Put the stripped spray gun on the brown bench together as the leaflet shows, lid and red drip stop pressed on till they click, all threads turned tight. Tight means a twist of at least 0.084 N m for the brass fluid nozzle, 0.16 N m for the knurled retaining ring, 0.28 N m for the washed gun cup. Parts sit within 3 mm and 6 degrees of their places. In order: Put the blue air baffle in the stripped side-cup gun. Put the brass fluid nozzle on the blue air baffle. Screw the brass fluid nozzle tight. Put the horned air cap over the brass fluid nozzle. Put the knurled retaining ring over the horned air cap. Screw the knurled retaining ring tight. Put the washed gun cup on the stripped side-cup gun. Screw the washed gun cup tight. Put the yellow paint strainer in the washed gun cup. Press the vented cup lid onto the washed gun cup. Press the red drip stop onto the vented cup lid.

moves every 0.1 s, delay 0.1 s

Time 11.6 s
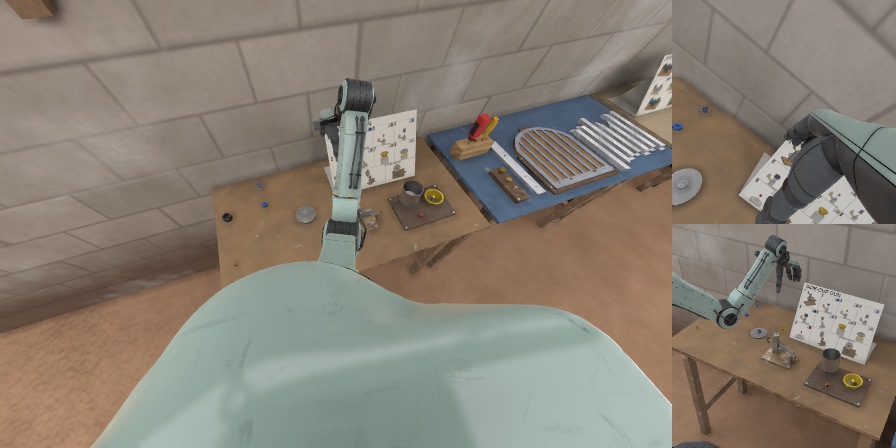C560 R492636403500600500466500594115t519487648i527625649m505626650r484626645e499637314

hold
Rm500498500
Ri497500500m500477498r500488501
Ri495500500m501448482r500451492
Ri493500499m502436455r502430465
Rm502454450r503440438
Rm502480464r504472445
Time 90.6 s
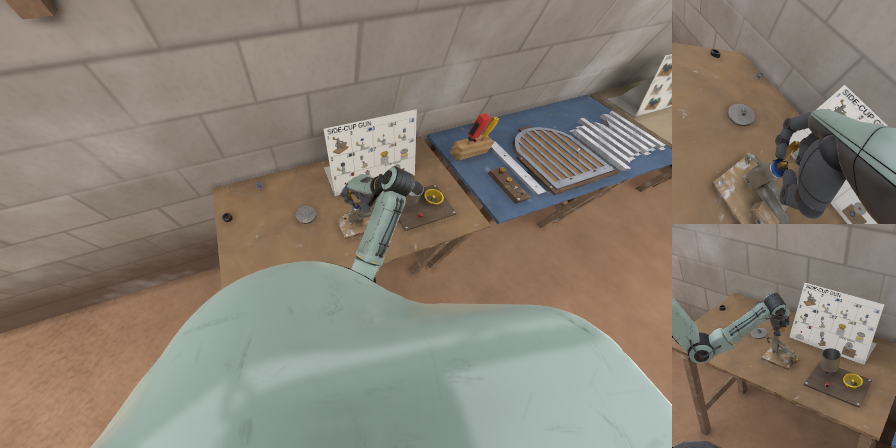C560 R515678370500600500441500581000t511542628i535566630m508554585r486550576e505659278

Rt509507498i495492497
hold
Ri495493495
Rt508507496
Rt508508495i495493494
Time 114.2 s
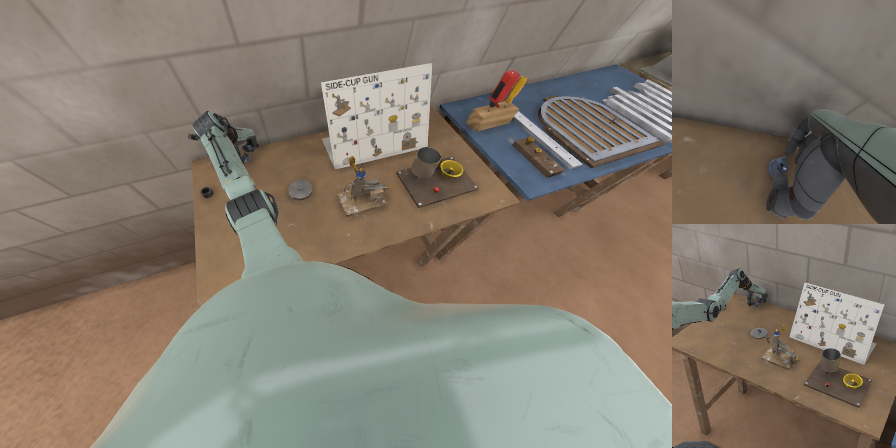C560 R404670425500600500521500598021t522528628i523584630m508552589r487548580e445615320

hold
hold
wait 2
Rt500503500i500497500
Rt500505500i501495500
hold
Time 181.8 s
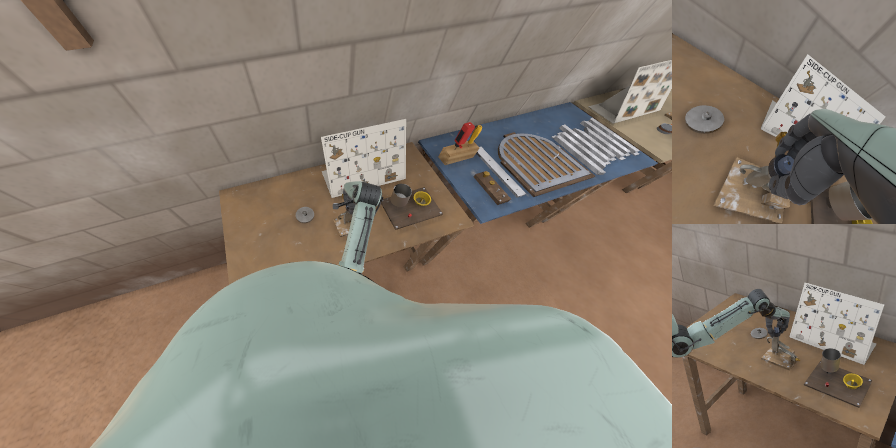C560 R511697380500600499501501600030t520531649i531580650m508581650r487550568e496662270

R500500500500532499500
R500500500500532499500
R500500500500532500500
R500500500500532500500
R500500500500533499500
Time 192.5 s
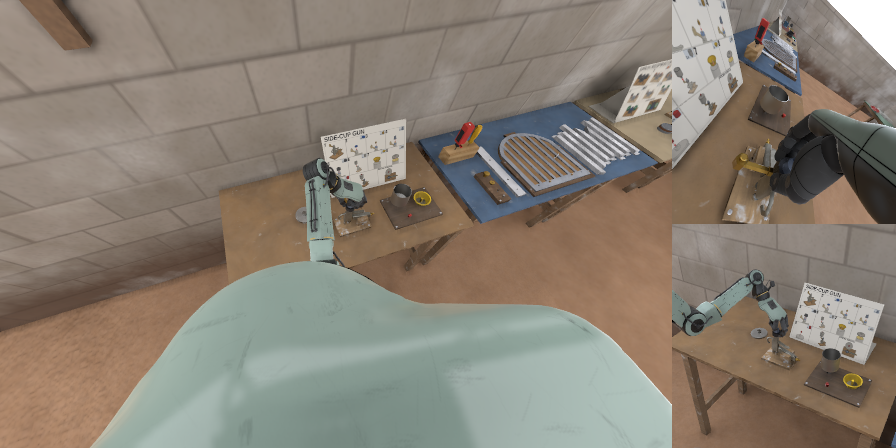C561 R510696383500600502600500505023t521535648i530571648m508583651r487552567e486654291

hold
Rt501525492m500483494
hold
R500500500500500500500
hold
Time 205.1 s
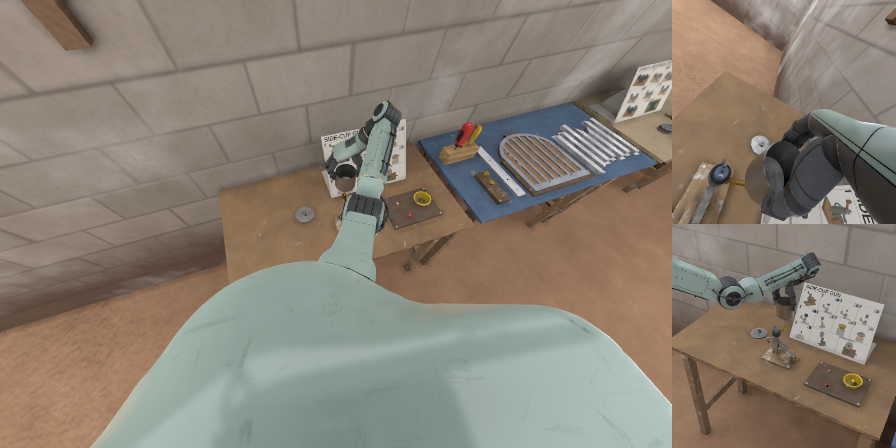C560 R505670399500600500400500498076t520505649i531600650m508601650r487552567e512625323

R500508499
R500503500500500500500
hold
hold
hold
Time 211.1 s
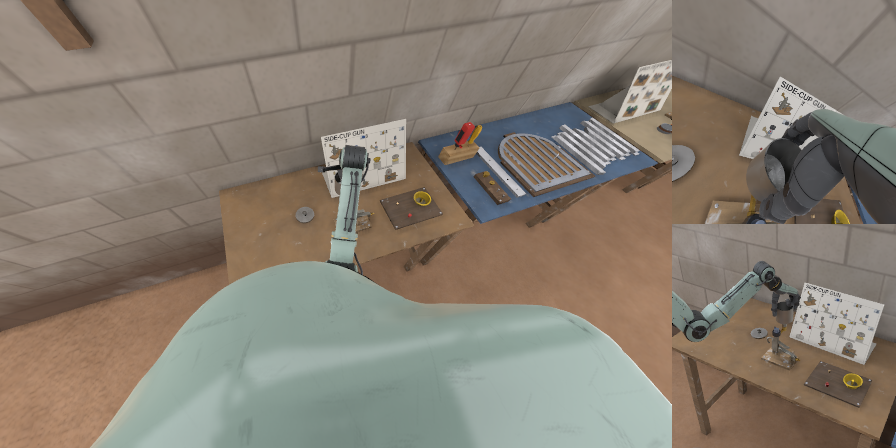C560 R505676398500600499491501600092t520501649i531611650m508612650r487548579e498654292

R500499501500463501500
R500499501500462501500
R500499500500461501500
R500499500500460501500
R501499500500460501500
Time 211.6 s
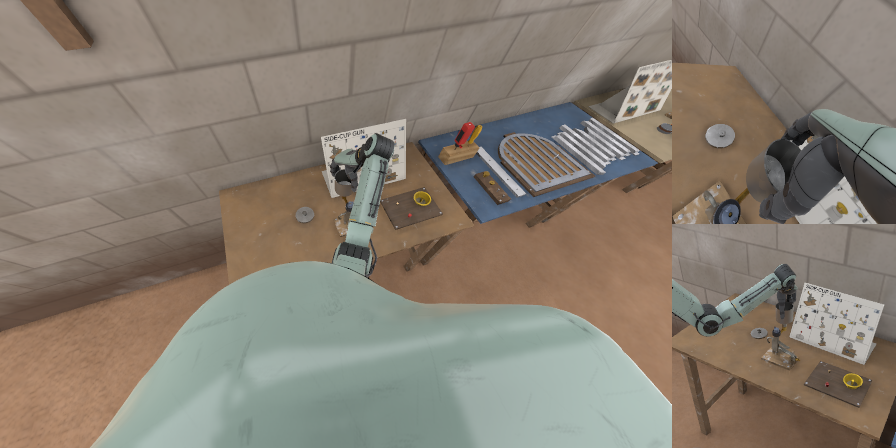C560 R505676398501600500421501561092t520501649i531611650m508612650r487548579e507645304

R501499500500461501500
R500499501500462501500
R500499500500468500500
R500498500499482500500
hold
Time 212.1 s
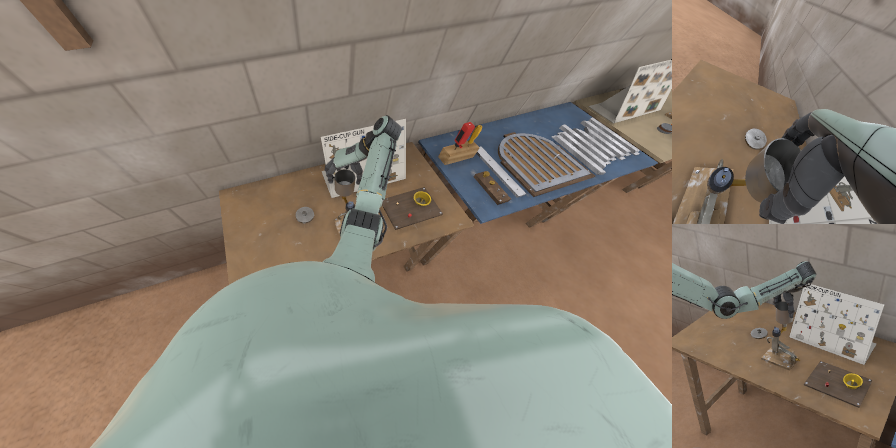C561 R505676398500600500401500512092t520501649i531611650m508612650r487548579e512630318

hold
hold
Rt500502500i500498500m500498500
Rt500505500i500495500m500496500
Rm500496500
Rt500505500i500495500m500495500
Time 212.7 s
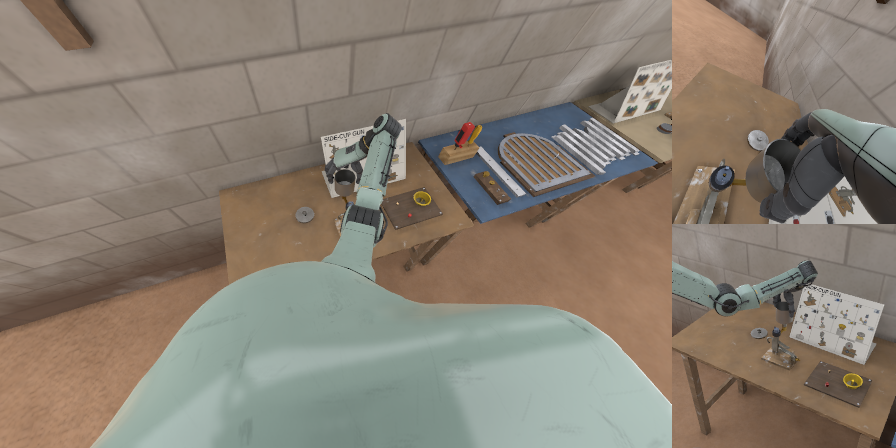C560 R505675398500600499401500512086t520504649i531608650m508609650r487548579e512629318

Rt500505500i500495500m500495500
Rt499500500i500495500m500495500
Rt500499500i499500500m500495500
Rt500505500i500498500m500498499
Rt501514500i500495500m500496499r500500497
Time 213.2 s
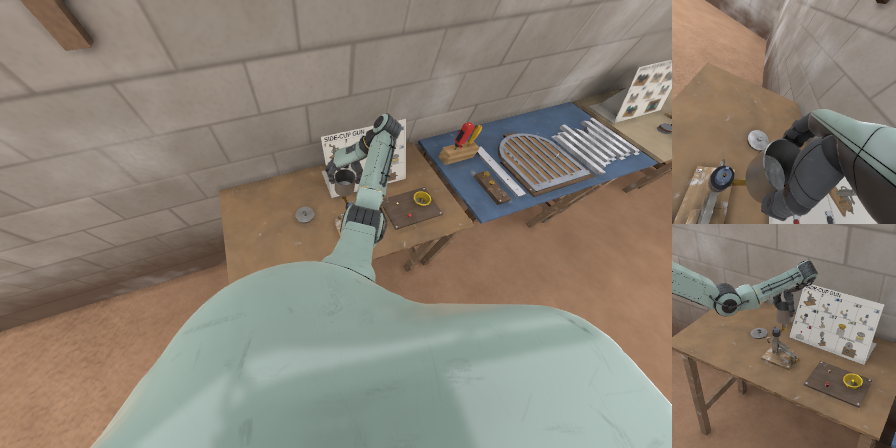C560 R505675398500600499401500513080t520505649i531604650m508603650r487548579e512629318

Rt501521500i500491500m500493499r500500496
R500500500500505500500t501520499m500492499
R499500500500519500500t501520499i499490500m500490499r500500497
R499500500501532500500t501519499r500500497
R500500500501537500500r500500497
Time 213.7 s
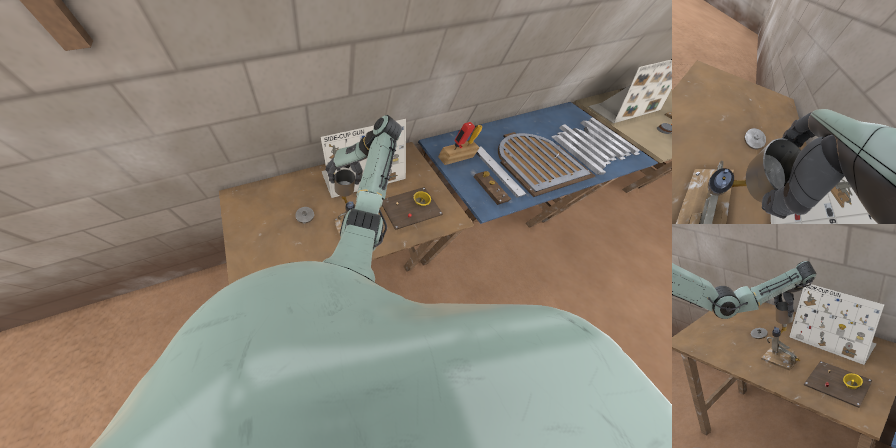C561 R505675398500600499405500532076t520508649i531603650m508604650r487549575e510637311

R500500500500539500500r500501497
R500500500500540500500r500501497
R500500500501539500500
R500500500501538499500r500501497
R500500500500537499500
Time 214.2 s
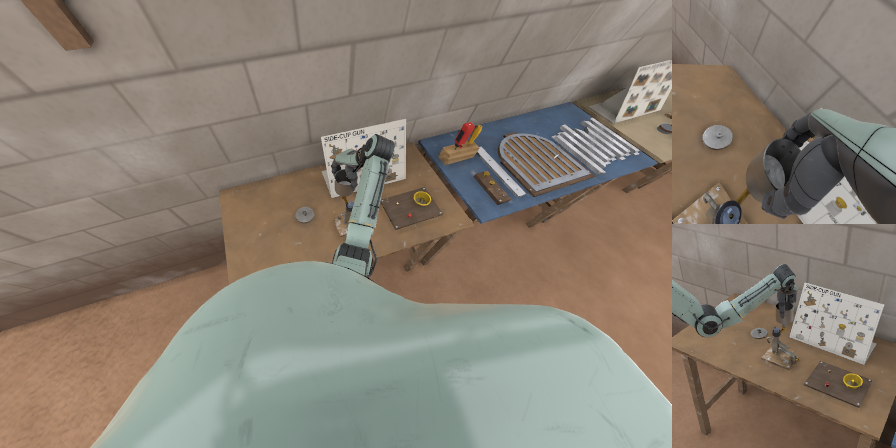C560 R505676398500600500453500588076t520508649i531603650m508604650r487550570e502651296

R500500500500537500500
R500500500500536500500r500502499
R500500500500536499500
R500500500500536499500
R500500500500536499500
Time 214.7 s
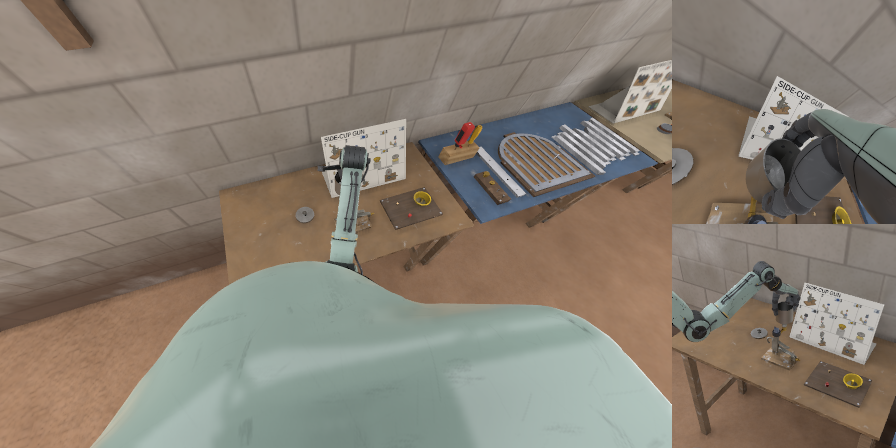C560 R505676398499600500522500598076t520508649i531603650m508604650r487552568e494655290

R500500500500536499500
R501500500500537500500
R501500500499538500500
R500500500499539499500
R500500500499541499500
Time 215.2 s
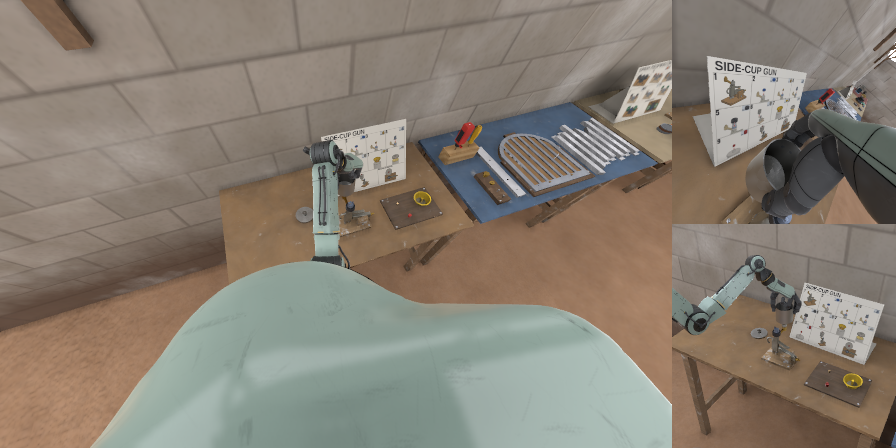C560 R505676398499600500581501558076t520508649i531603650m508603650r487552568e486650298

R501500500499539500500
R501500500499524499500
hold
hold
R501500499500500500500
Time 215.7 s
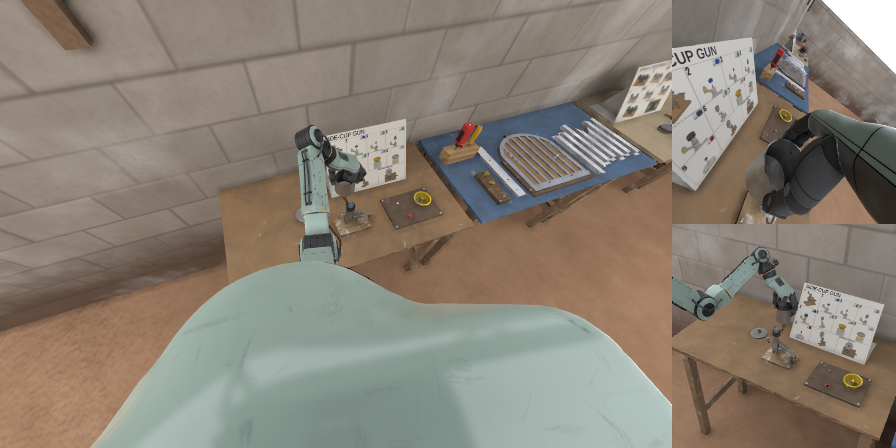C560 R505676398500600500599500517076t519507649i531603650m508603650r487552568e483644307

hold
hold
R501500500500499500500t501515500i499493500m500494499
R501500500500497500500t500505500i500498500m500498500
R500500499500496500500t500499500i500501500m500501500
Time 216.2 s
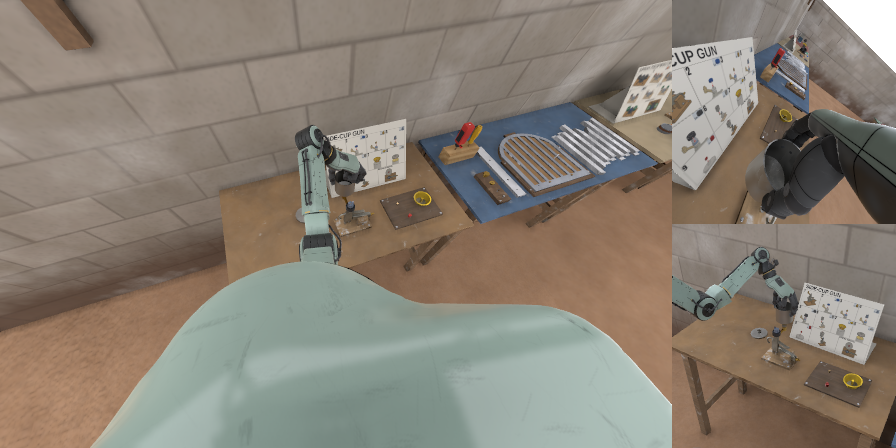C560 R506676398500600500598500519077t520507649i531603650m508603650r487552568e483644306

R500500500500493500500
R500500500500480500500t499500500i500501500m500501500
R500500500500466500500t499500500i500501500m500501500
R501500499500460500500t499498500i500503500m500503500
R500500499500460501500t499494500i500507500m500507500r500498503
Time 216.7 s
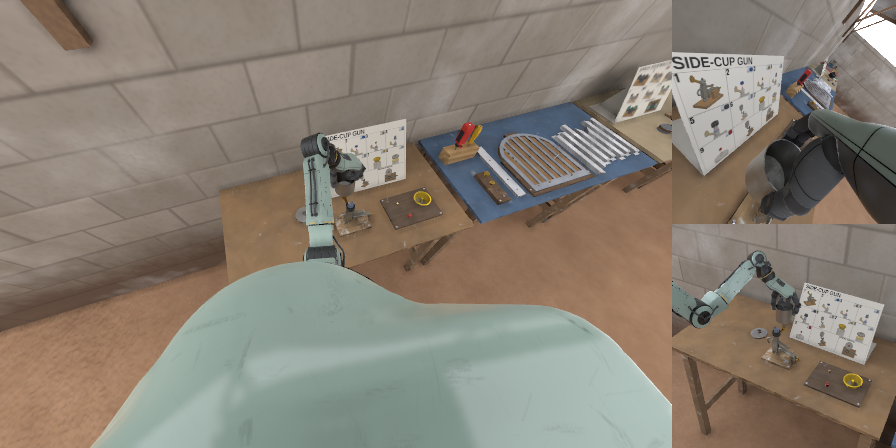C560 R506676398500600499580500560082t520504649i531605650m508605650r487552568e487651297

R500500500501462501500t499494500i500506500r500497507
R500500501501462501500t500498500r500497508
R500500501501463501500r500498507
R500500500501463501500r500499505
R500499500500463501500t500501500
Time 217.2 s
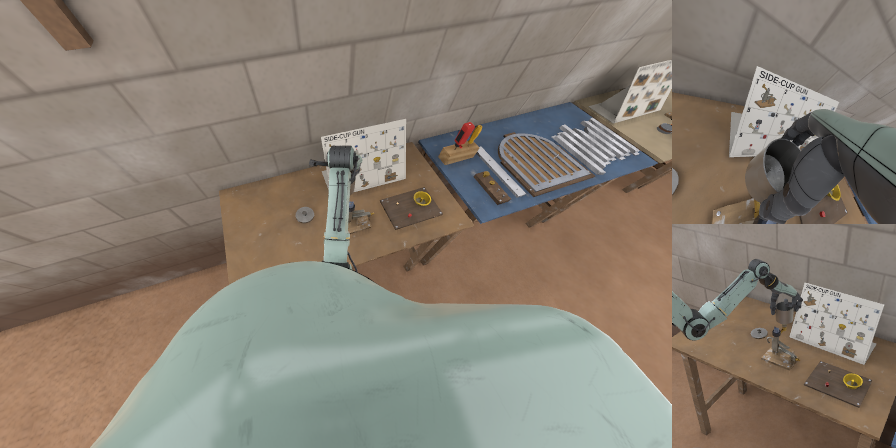C560 R505676398500600499519501598092t519500649i531611650m508611650r487548577e495654290

R500499500500463501500r500500502
R500500501501463501500
R500500501500463501500
R500499500500462501500
R500500500500461501500
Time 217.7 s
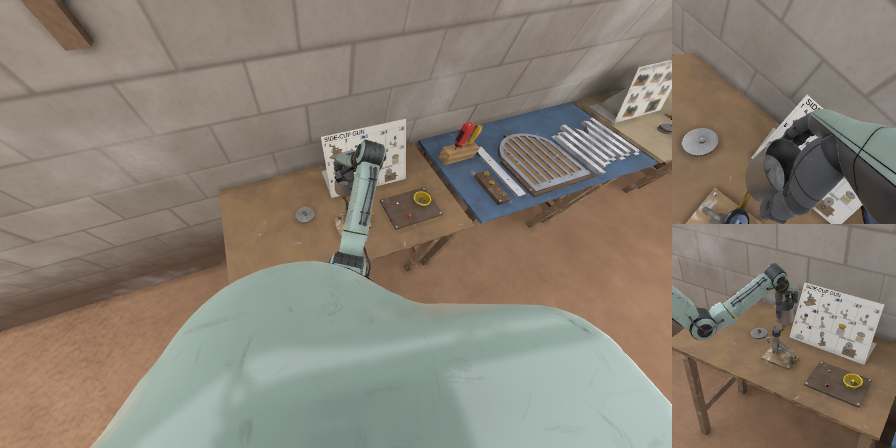C560 R505676398501600500443500582092t519501649i531611650m508612650r487548579e504649297

R499500500499460501500
R499499500499459501500
R500499500500461501500
R500499500500463501500
R499499500499468501500
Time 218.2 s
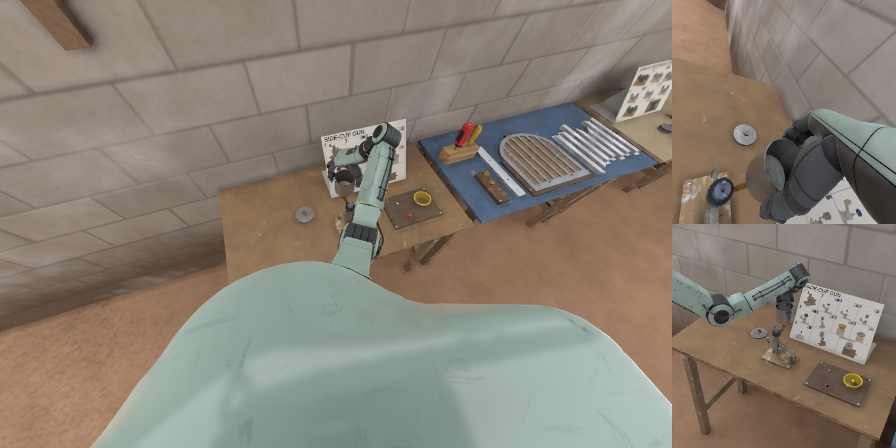C560 R505676398500600501404500528092t519501649i531611650m508612650r487548579e511635314

R499498500499482501500
hold
R500499499500500500500
hold
Rt500502500i500498500m500498500
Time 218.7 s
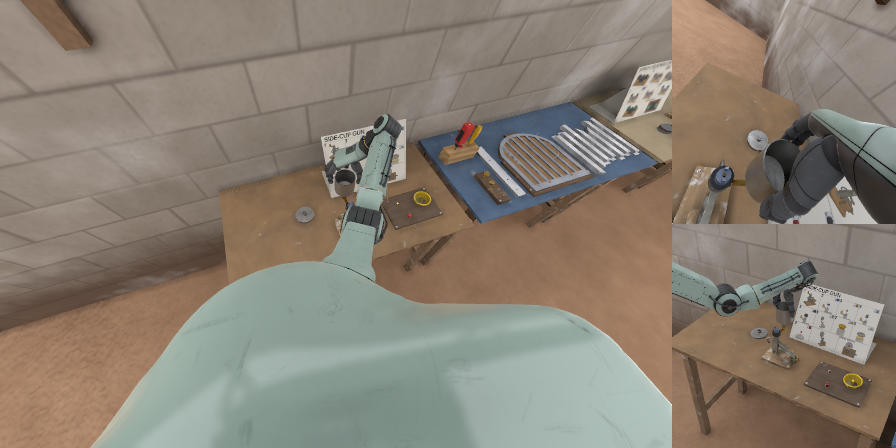C560 R505676398499600500401499512092t519501649i531611650m508612650r487548579e512630318

Rt500505500i500496500m500496500
Ri500496500m500495500
Rt500505500i500496500m500495500
Rt500505500i500496500m500495500
Rt500499500i500496500m500495500
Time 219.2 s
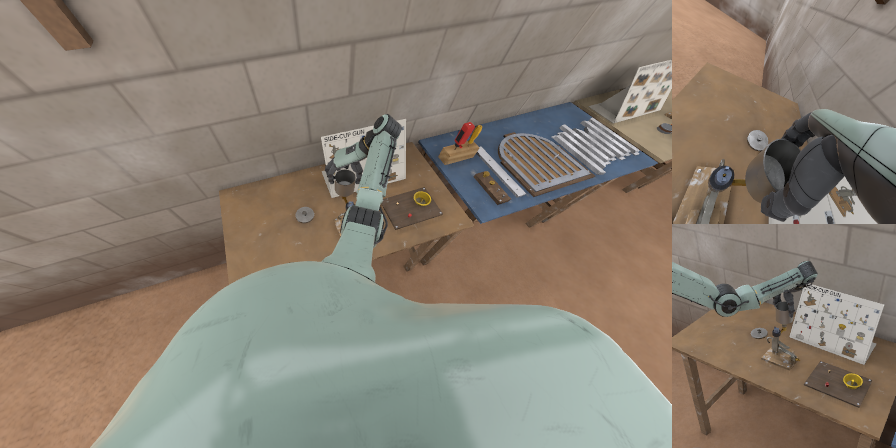C560 R505676398499600500401500513081t519505649i531605650m508605650r487548579e512630318

Rt500499500i500496500m500495500
Rt500502500i499500500m500499499
Rt500511500i499498500m500497499r500500499
Rt501518500i499495500m500495499r500500496
R500500500500504500500t501521500i500492500m500492499
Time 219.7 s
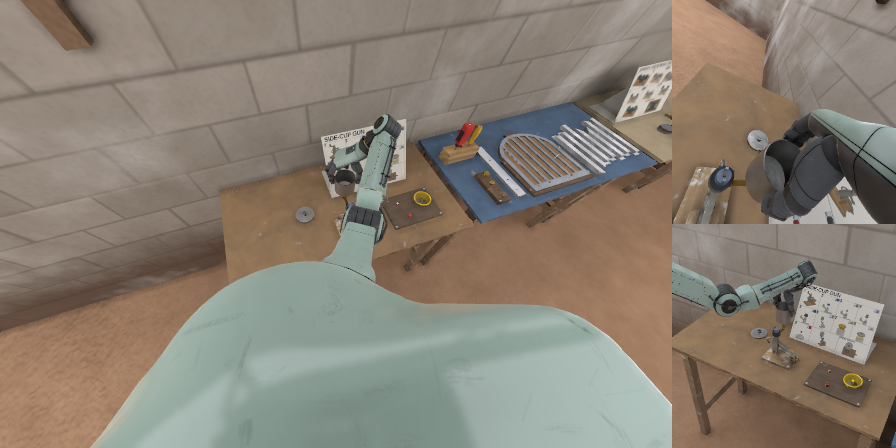C560 R505676398500600500401500513077t519507649i531604650m508603650r487548577e511630318

R500500501500518499500i500491500r500500496
R499500500500531499500t501519499i499490500m500490499r500500497
R499500500500537500500r500500497
R500500500501539500500r500501497
R500500500501540500500t501520499m500491499r500501497
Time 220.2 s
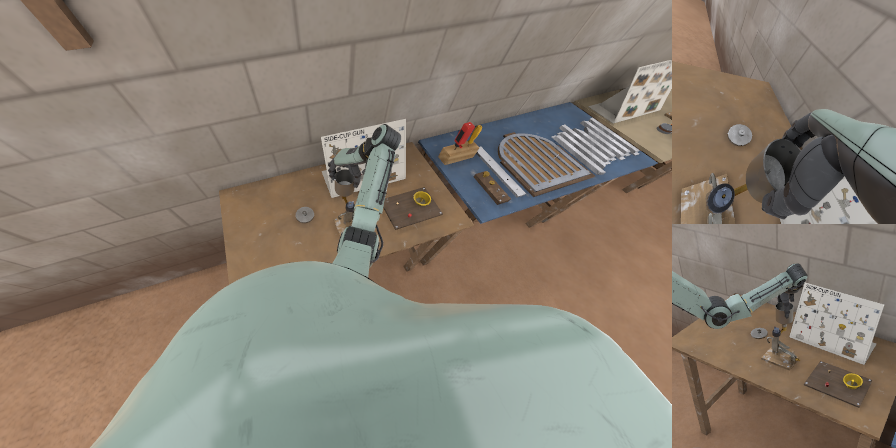C560 R505676398500600500423500564077t519507649i531603650m508603650r487548572e508643305

R500500500500539500500
R500500500500538500500r500501497
R500500500500537499500
R500500500500536499500
R500500500500536499500r500502499
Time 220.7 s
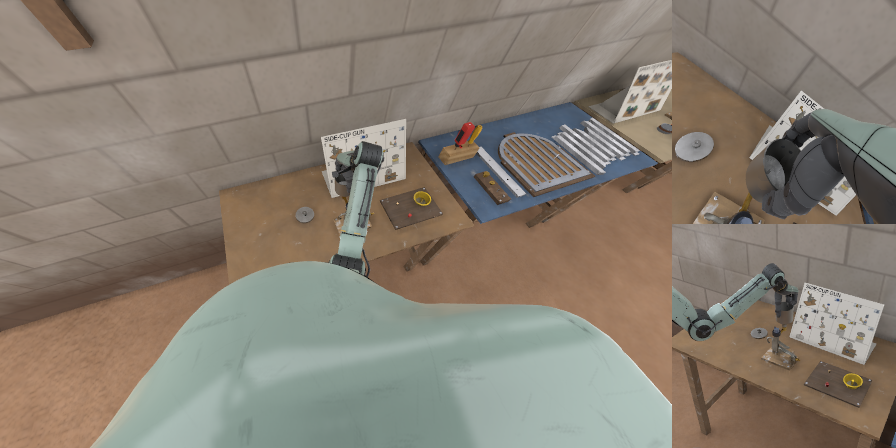C560 R505676398499600500493500600077t519507649i531603650m508603650r487550568e499653292

R500500500500536499500
R500500500500536499500
R500500500500536500500
R501500500500536500500
R501500500499537499500
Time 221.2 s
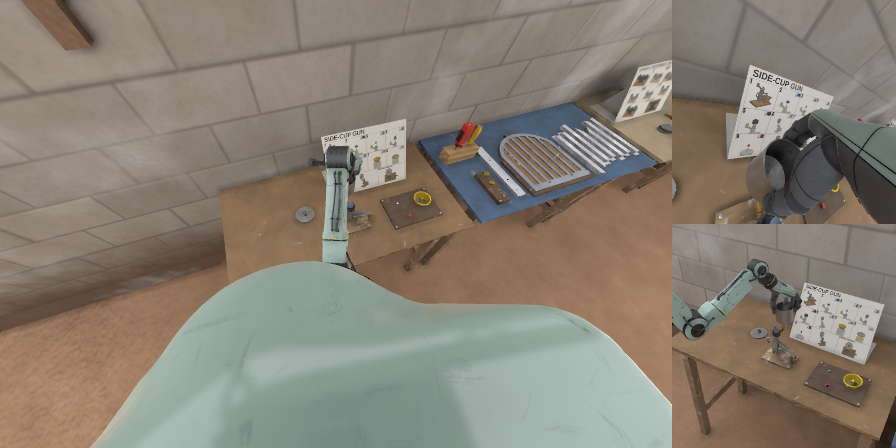C560 R505676398499600500559500581077t520507649i531603650m508603650r487552568e491654292

R500500500499538499500
R500500500499539499500
R501500500499541500500
R501500500500540500500
R500500500500525499500
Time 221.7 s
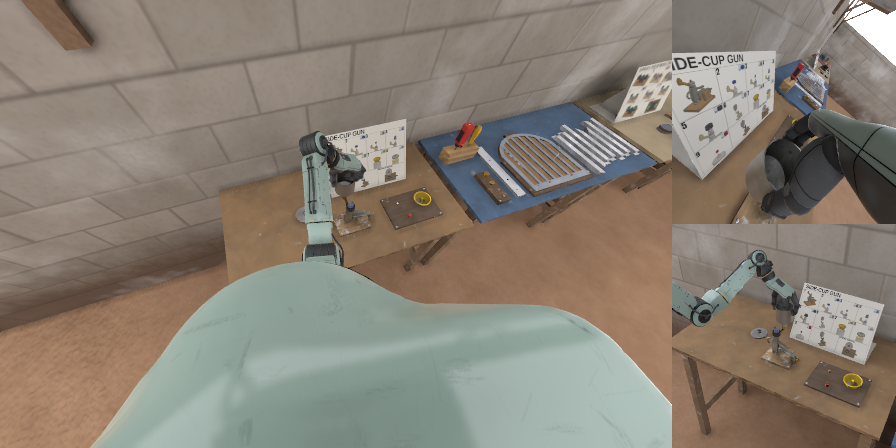C560 R505676398500600501597500524077t519507649i531603650m508603650r487552568e484646304

R501500500499509500500
R501499499
hold
Rt501516500i499493500m500493500
R501500500500498500500t500506500i500497500m500497500
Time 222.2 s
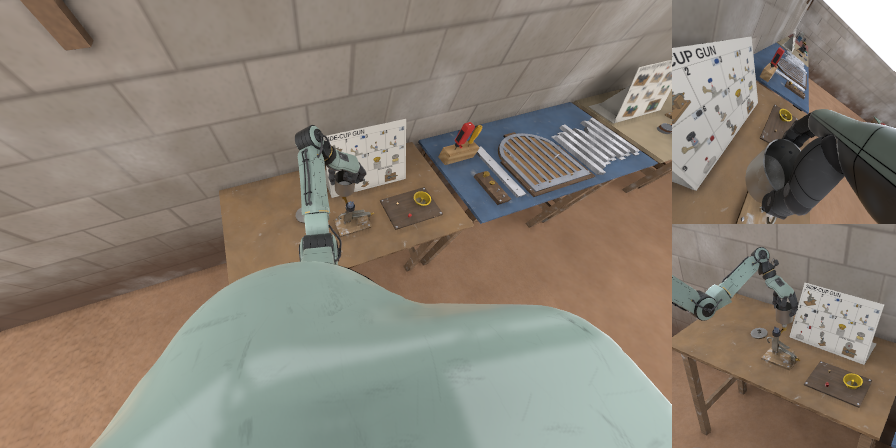C561 R505676398500600500599500517077t519507649i531603650m508603650r487552568e483644307

Rt499500500i500501500m500501500
R500500500500497500500t499500500
R500500500499494500500t499500500i500501500m500501500
R500500500499481500500t499500500i500501500m500501500
R500500500500466500500t500498500i500503500m500503500
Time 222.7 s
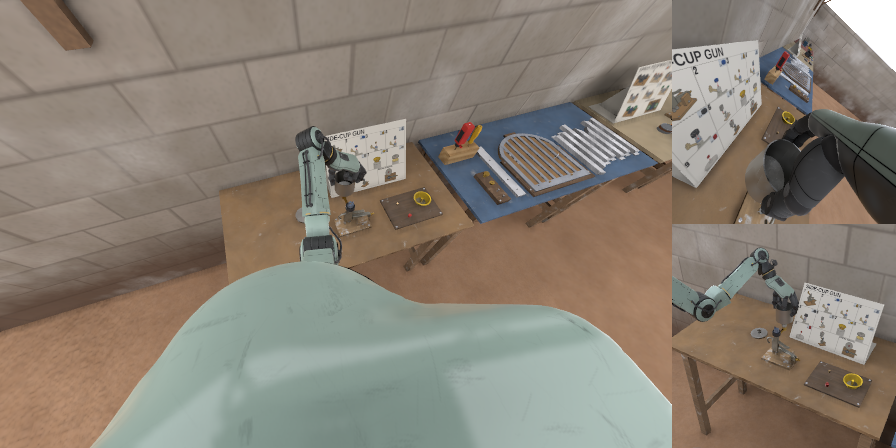C561 R505676398500600499595500532081t519505649i531605650m508604650r487552568e484646303

R500500499501460501500t500495500i500506500m500507500r500499503
R501500499501461501500r500497507
R501500500501462500500t500498500r500497508
R500500501500462500500r500498507
R499500501500463501500i500501500r500500505
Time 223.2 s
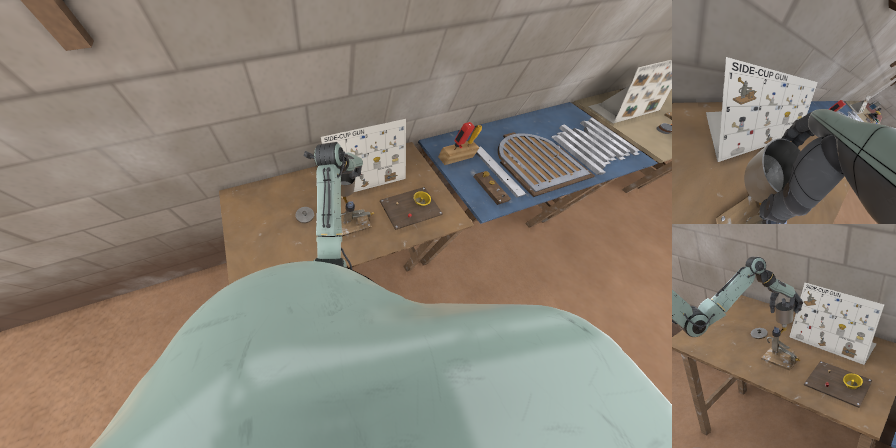C560 R505676398501600499541501591091t519501649i531610650m508611650r487548577e491654292

R499500500500463501500r500500503
R500500500501463501500r500500502
R500500500501463501500
R500500500500463501500
R500500501500463501500
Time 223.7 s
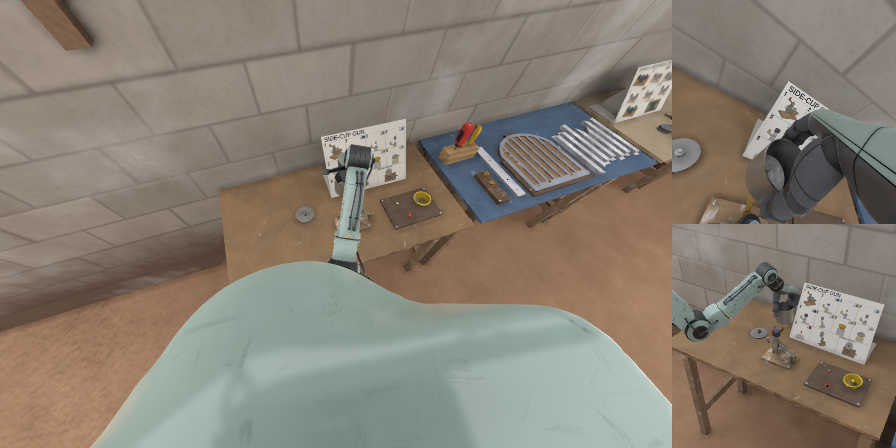C560 R505676398501600500478501598091t519501649i531611650m508611650r487548580e499653293

R500500501500462502500
R500500500499461502500
R500499500499460501500
R500499500500459501500
R499499500500461501500
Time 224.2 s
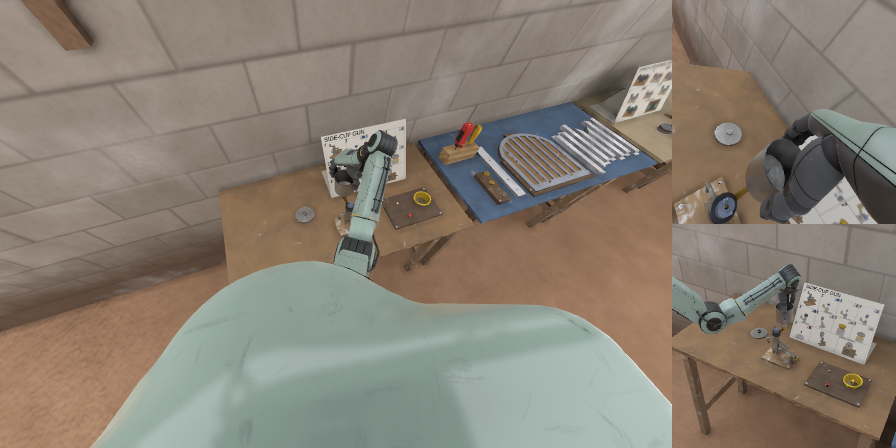C560 R505676398501600500417500556091t519501649i531611650m508611650r487548580e508642307

R499499500499463501500
R499499500499467500500
R500499500500481500500
R500499499500494500500
hold
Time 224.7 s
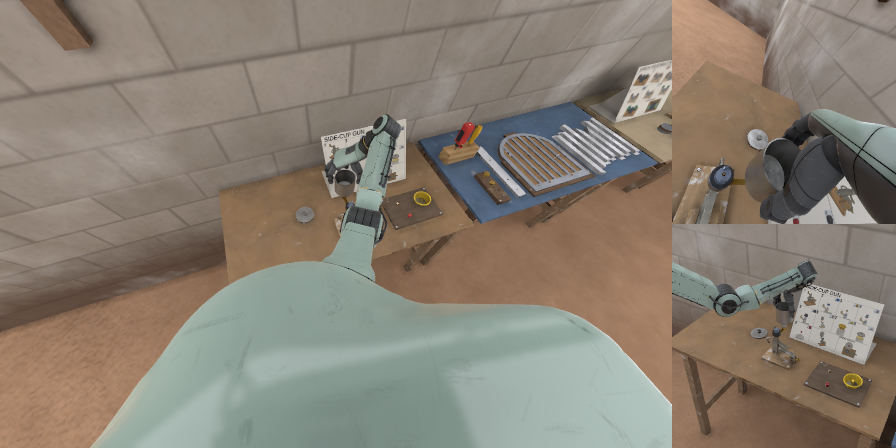C561 R505676398500600500401500512091t519501649i531611650m508611650r487548580e511630318

hold
Rt500502500i500499500m500498500
Rt500505500i500496500m500495500
hold
Rt500505500i500496500m500495500
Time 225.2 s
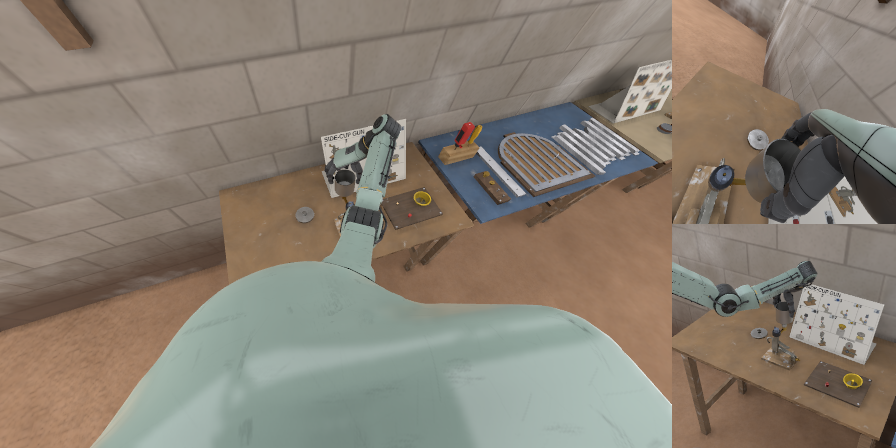C561 R505676398500600500401500512084t519504649i531608650m508607650r487548580e511630318

Rt500504500i500496500m500495500
Rt501500500i500496500m500495500
Rt500499500i500496500m500495500
Rt500501500i500501500m500499500
Rt500510500i500498500m500497499r500500499
Rt501517500i499495500m500495499r500500496
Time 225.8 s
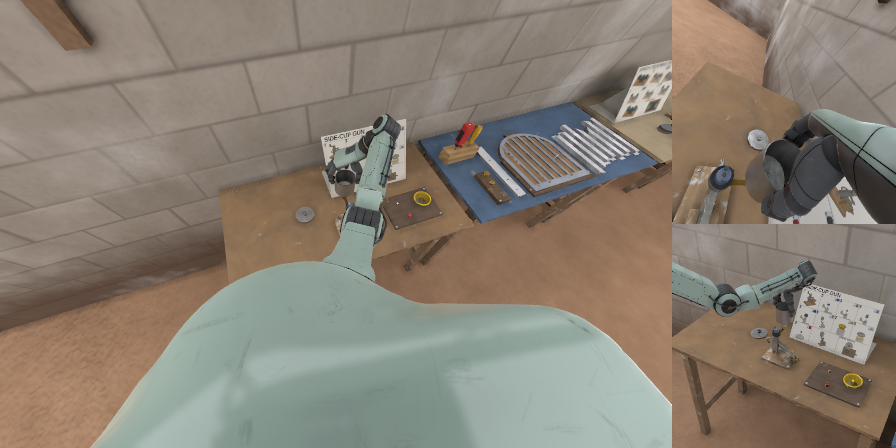C560 R505676398500600500401500512080t519505649i531604650m508603650r487548580e512630318

R500500500500504500500t501520500i499492500m500492499
R500500500500517500500m500491499r500500496
R500500500500530500500t501519499i499491500m500490499r500500497
R499500500500536500500r500500497
R500500500500538500500r500500497
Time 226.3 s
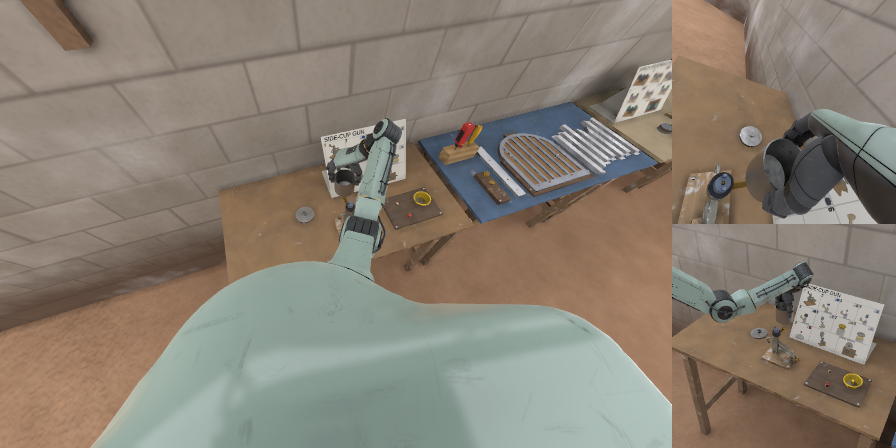C560 R505676398500600499413501550076t519508649i531604650m508603650r487548573e509640309

R500500500500540500500r500501497
R500500500501540500500
R500500500501538500500r500501497
R500500500500537499500
R500500500500536499500
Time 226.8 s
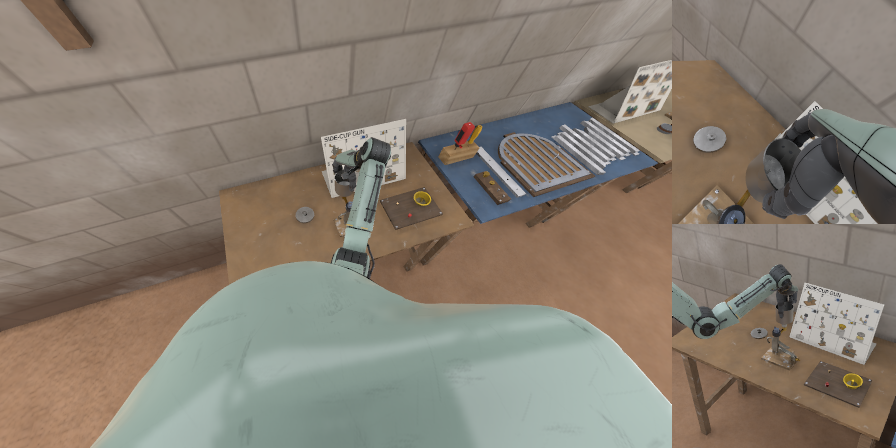C560 R505676398499600499464500593076t519508649i531604650m508603650r487550570e501652294

R500500500500536500500r499502498
R500500500500536500500
R500500500500536499500
R500500500500536499500
R500500501500536499500
